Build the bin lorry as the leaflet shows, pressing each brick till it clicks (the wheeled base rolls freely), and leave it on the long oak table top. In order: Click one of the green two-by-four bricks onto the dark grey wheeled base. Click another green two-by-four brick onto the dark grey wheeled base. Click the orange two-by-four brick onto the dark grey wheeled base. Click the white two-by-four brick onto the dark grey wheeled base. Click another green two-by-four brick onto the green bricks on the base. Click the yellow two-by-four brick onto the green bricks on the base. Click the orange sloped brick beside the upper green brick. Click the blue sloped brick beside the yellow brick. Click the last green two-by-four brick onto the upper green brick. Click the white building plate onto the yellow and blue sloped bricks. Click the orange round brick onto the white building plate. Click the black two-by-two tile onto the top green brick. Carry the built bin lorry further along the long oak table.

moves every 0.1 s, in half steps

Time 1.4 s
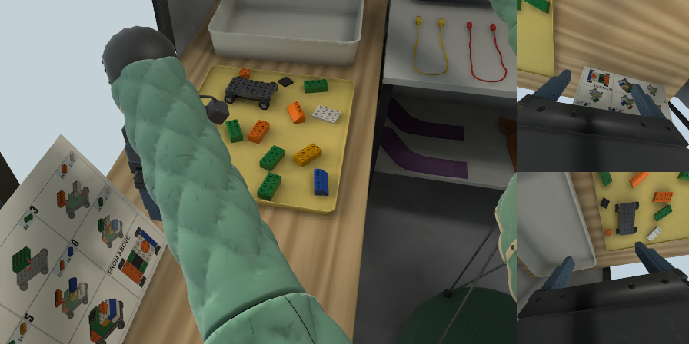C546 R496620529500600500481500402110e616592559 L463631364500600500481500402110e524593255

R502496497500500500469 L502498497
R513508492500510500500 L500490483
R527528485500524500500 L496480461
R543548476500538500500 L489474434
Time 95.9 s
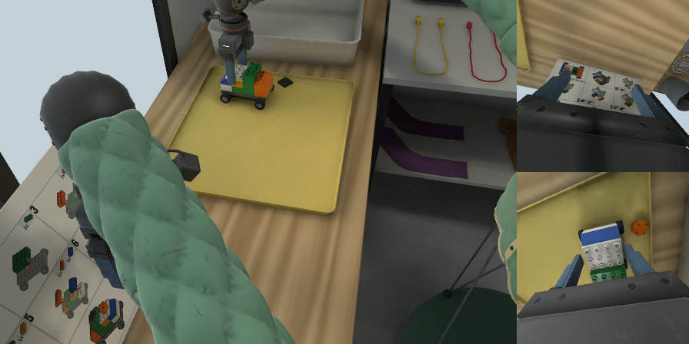C546 R480677505500600500531500595075e596599553 L457626335500600500481500402110e535597238

R509448504500502500471
R525442520500508500500e515486503
R539448539500516500500e534490514
R536472561500524500500e535502517
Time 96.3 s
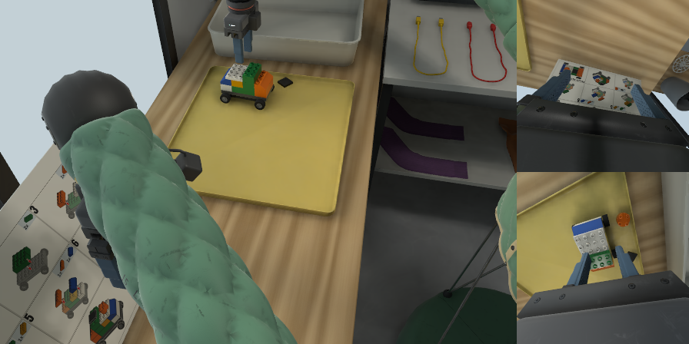C546 R486665511500600500539500592046e603596555 L457626334500600500481500402110e535597238

R522502574500528500500e523516516
R500536568500524500500e497526508
R483558556500518500500
R481568535500512500500e469550503
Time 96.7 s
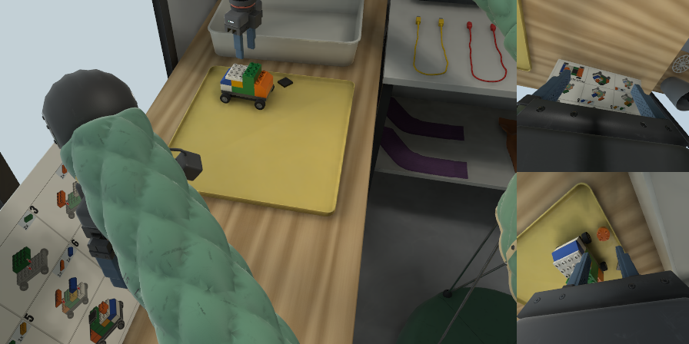C546 R485674524500600500554500584046e607600559 L457626335500600500481500402110e535597238

R486570520500508500500e471554504
R496556509
R501532503
R503514499
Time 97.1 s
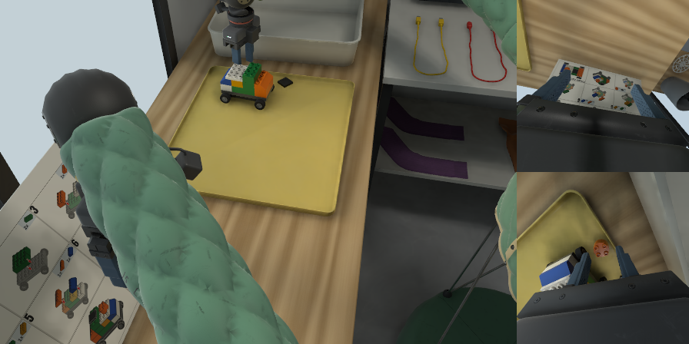C546 R484685527500600500556500583046e605608560 L457626335500600500481500402110e535597238

R501502498
hold
hold
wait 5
R502496497500502500495
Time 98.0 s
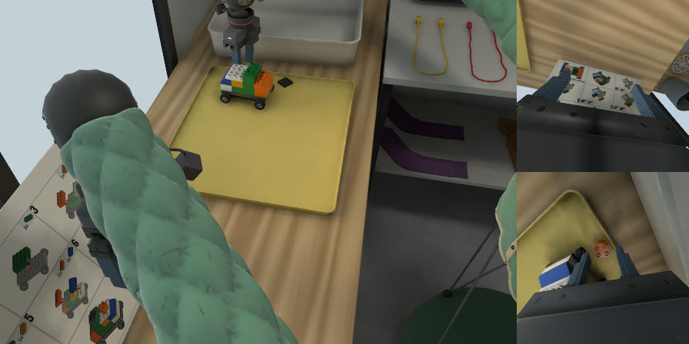C546 R484685527500600500556500583046e605608560 L457626335500600500481500402110e535597238

R501498496
R501510496
R501520498
R503522499
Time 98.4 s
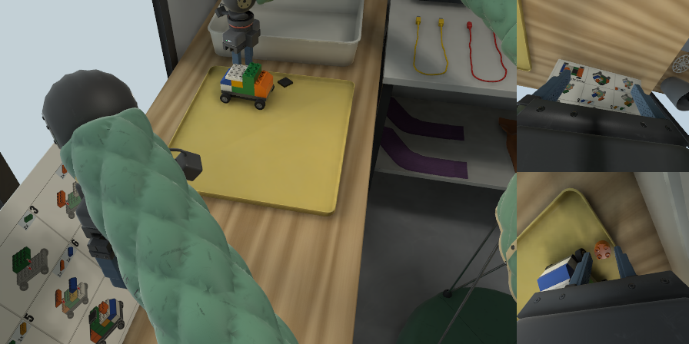C546 R484687526500600500556500583041e604609560 L457626335500600500481500402110e535597238

R503516499
R503508499
hold
hold
hold
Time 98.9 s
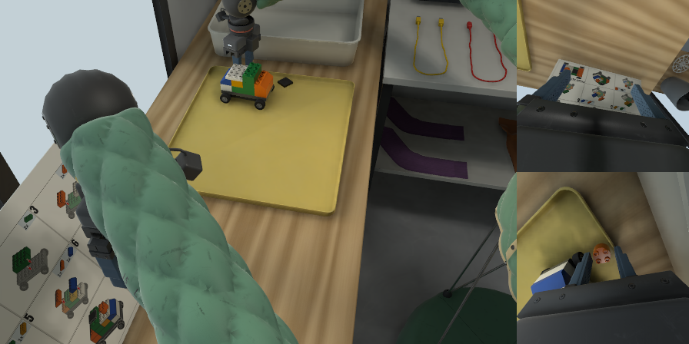C546 R484690526500600500556500583041e604610560 L457626335500600500481500402110e535597238

hold
R501496498500500500477
hold
hold
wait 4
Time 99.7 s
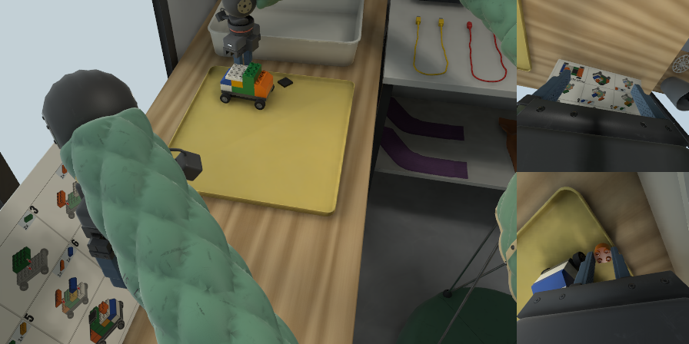C546 R484690526500600500556500583030e604610560 L457626335500600500481500402110e535597238

hold
R501482498
R501456498
R502428497e492476490
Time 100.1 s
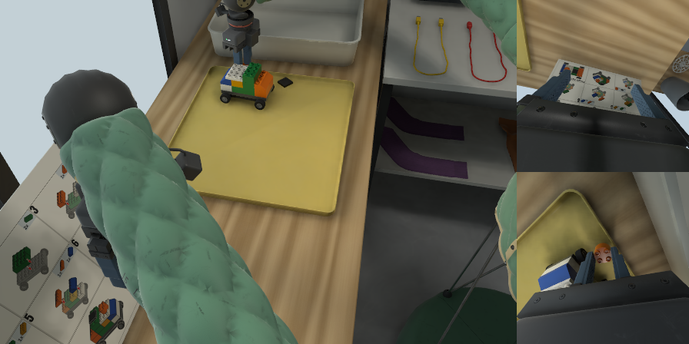C546 R484684526500600499556500583030e604609560 L457626335500600500481500402110e535597238

R502408494502498501500e492468487
R497402476502492501500e482466483
R490410452500482500500e468466476
R485438434501474498500
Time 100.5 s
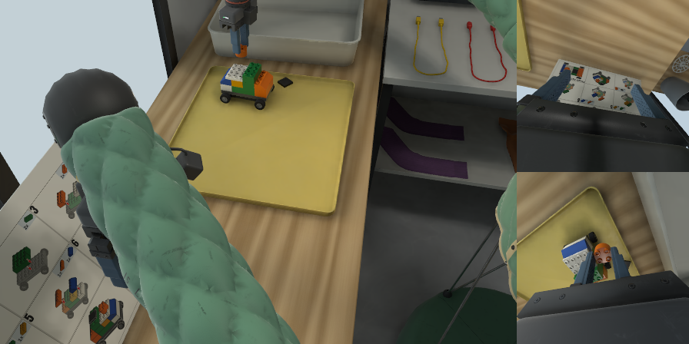C546 R482666519500600500548500587030e604601558 L457626335500600500481500402110e535597238

R481464422500470500500
R485488429500474500500
R489502449500480500500
R494504469500488500500
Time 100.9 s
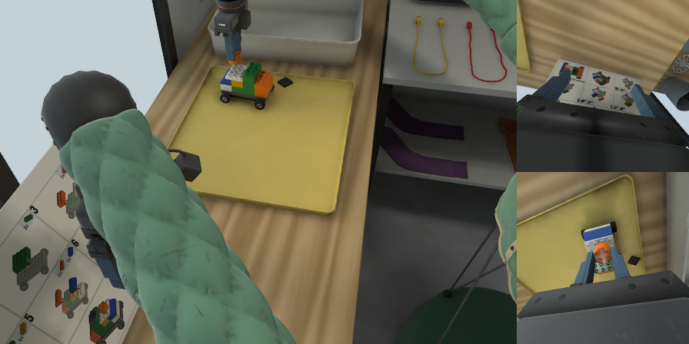C546 R479664507500600500533500594030e597599554 L457626335500600500481500402110e535597238

hold
hold
hold
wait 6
R501500498
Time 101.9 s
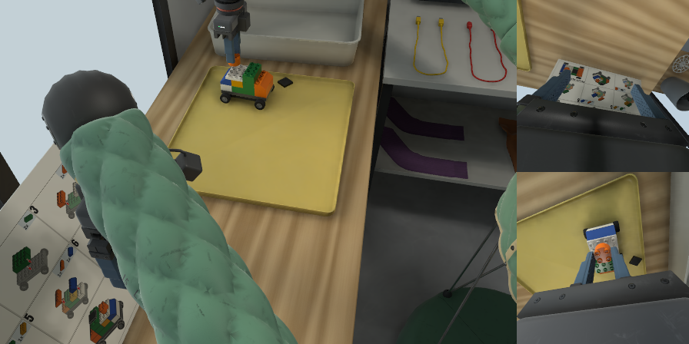C546 R479665506500600500532500595030e596599553 L457626335500600500481500402110e535597238

R501504498
R501514498
R501520498
R503518499
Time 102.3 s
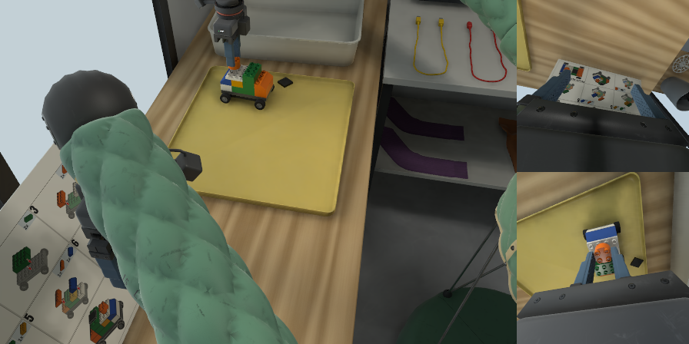C546 R478668506500600500532500595030e596600553 L457626334500600500481500402110e535597238

R503510499
R503504499
R501502498e486500493
R502500501
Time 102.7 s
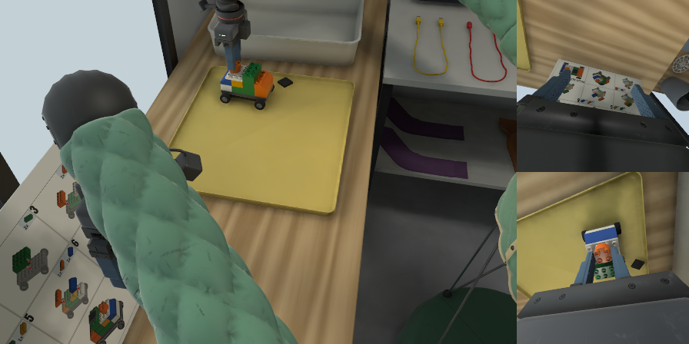C546 R479670506500600500532500595030e596601553 L457626335500600500481500402110e535597238

R503500502
R503506502
R503512502
R503516502500500500500
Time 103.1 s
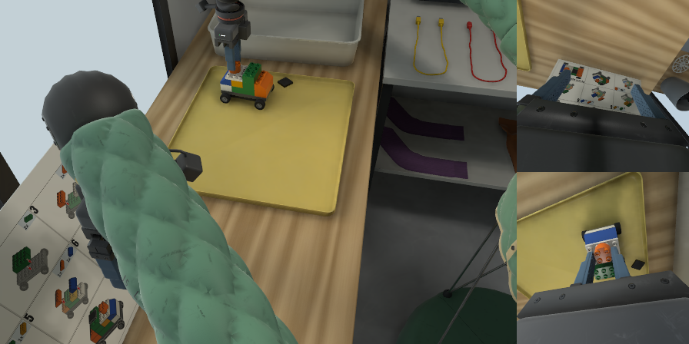C546 R479670506500600500532500595030e596601554 L457626334500600500481500402110e535597238

R503520502
hold
hold
hold
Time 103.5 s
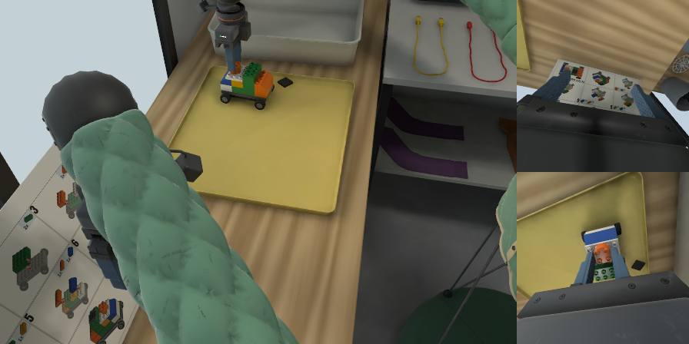C546 R479671506499600500532500595029e596601554 L457626334500600500481500402110e535597238

hold
hold
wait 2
R503506502500500500507
R503498502498500499514
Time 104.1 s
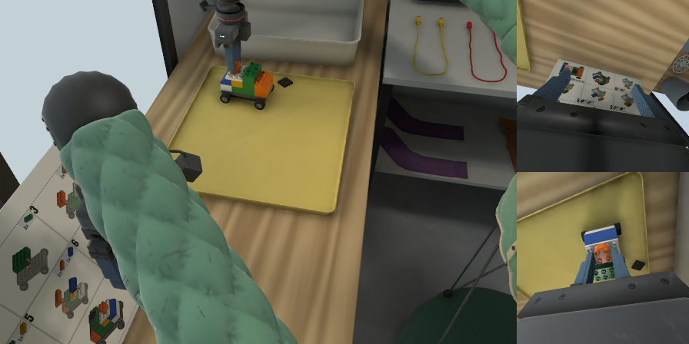C546 R479671506499600500532500595029e596601554 L457626334500600500481500402110e535597238

R503496502
R503494499500500500500
hold
R504490498
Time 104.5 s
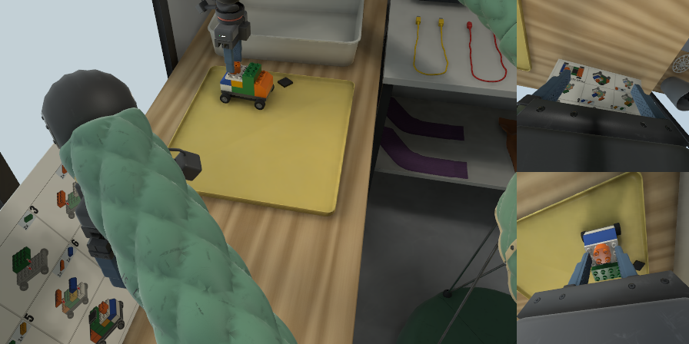C546 R479671506500600500532500595043e596601554 L457626335500600500481500402110e535597238

R507468500500502500500
R515446503500506500496
R548448511500522500500e530482509
R586468520500538500500
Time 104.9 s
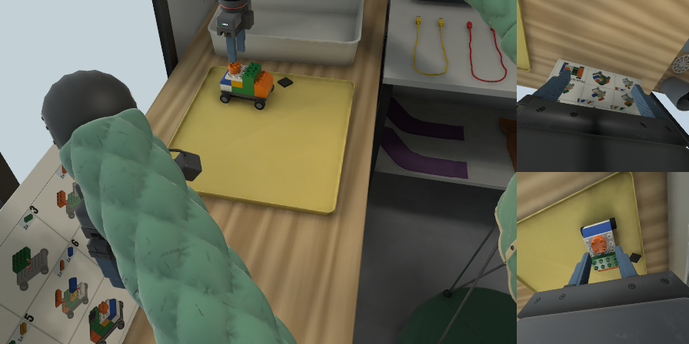C546 R483663507500600500539500592039e601598555 L457626335500600500481500402110e535597238

R606492526500546500500
R606520526500548500500
R600546525501546498500
R586560520501538498500e561534527
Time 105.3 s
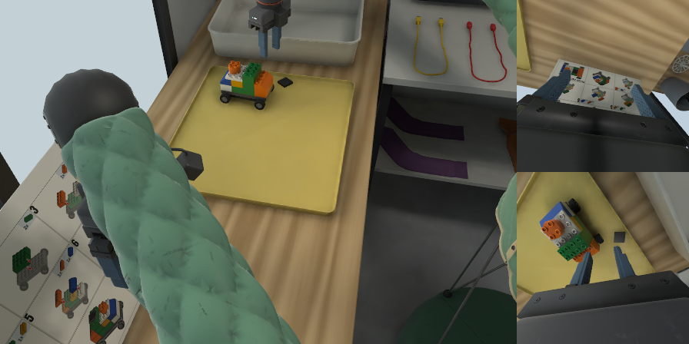C546 R504666513499600500567500574039e620604564 L457626335500600500481500402110e535597238

R567574515498530499500e542534519
R545574509500520500500e521538515
R527564504501510498500e503536509
R513546499500504500500e489536505
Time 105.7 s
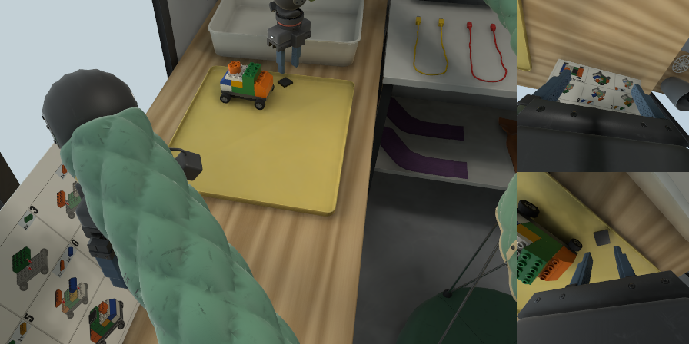C546 R515682515500600500578500562039e629612569 L457626335500600500481500402110e535597238

R504522498e484526501
hold
R501496498500500500500
hold
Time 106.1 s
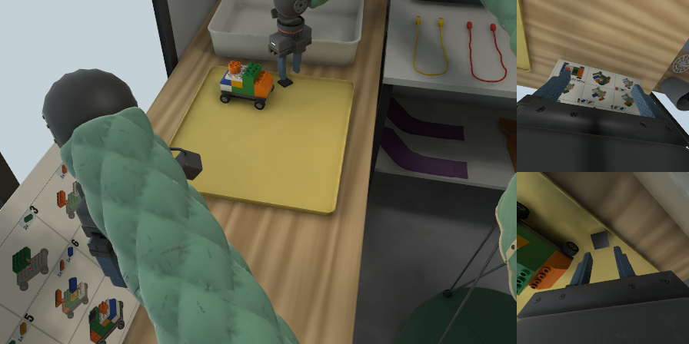C546 R515685516500600500579500561039e629615569 L457626335500600500481500402110e535597238

hold
hold
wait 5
R501496498500482500505
R501496498500462500500
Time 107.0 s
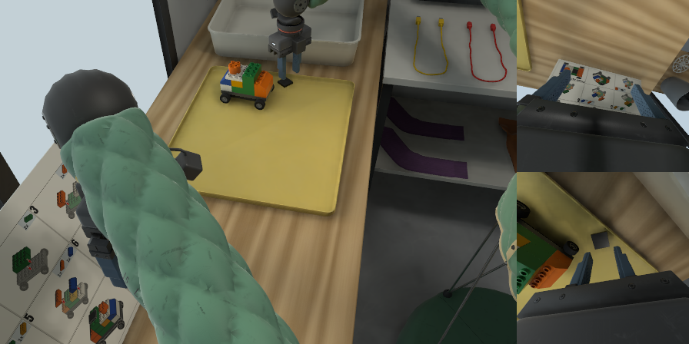C546 R515685516500600500578500563039e629615569 L457626335500600500481500402110e535597238

R501496498500446500500
R502496497500434500500e483500496
R502496497500430500500
R499496497500428500500
